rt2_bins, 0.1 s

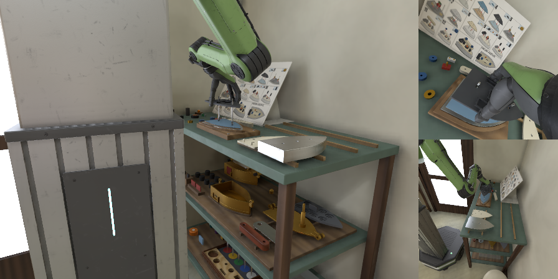R 389 -419 912, 3 1 -100, 18 -98 0, 90, tips 15 -5 125, 20 102 125, 4 98 126, -12 97 122. Base. Camera -619 -28 1050, 92 -30 -26, -32 -95 -1

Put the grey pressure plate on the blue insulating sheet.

0 128 128 120 128 128 128 56 128 128 128 128 128 128 128 128 128 128 128 128 128 128 128
